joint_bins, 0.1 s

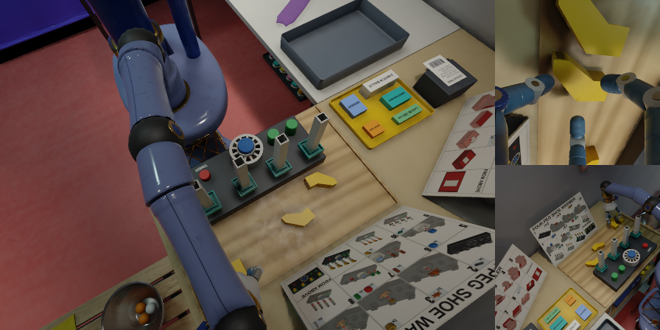R joints 10 72 22 32 -21 91 -159, 657 -51 71, -22 0 -98, -92 34 21, 54, tips 0 -35 146, 30 18 146, -30 17 147. Torso joints 520. Base. Camera 660 16 726, -37 14 -92, 48 88 -6

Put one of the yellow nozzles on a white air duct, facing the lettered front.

127 129 128 127 128 129 128 97 128 128 128 128 128 128 128 128 128 128 128 128 128
